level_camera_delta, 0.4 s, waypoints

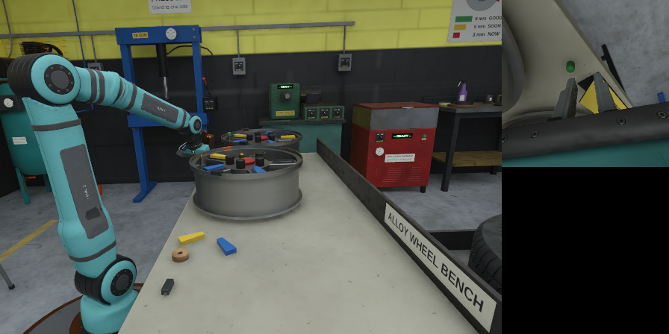R -234 377 1265, 11 96 27, -92 0 38, 25. Base. Camera 435, -1 28 96, 100 3 0

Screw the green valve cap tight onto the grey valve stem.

R517500494470471508507
